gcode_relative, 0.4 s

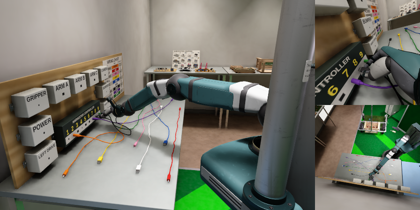R 868 346 68, 42 77 -48, 88 -48 0, 4, tips 14 33 124, 16 59 126, 6 46 63. Base. Camera -286 502 491, 87 -38 -31, -40 -91 -1

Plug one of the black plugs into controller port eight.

G91 G1 X0.0 Y2.1 Z3.8 A-4.7 B2.5 C1.5 S0.0
M100 (thumb) 1.0 0.0 0.0
M100 (index) 0.6 -1.2 -0.1
